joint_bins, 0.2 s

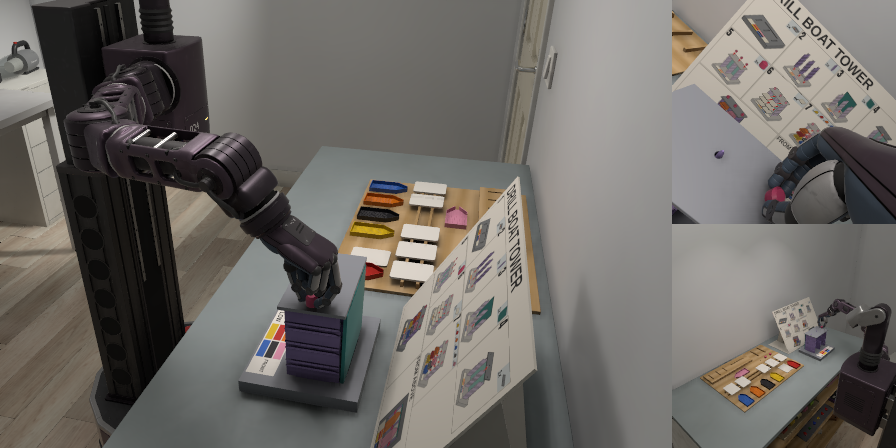R joints 105 72 -101 54 104 -60 -21, 525 -547 982, 1 1 -100, 100 -1 1, 9, tips 13 26 104, 20 48 105, 5 49 106, -8 35 49, -18 34 44. Torso joints 598. Base. Camera 687 -1152 1419, -19 86 -47, 98 22 1

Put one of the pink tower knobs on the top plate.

128 128 128 128 128 128 128 26 128 123 129 128 129 128 128 131 129 128 128 128 128 128 128 128 128 128 128
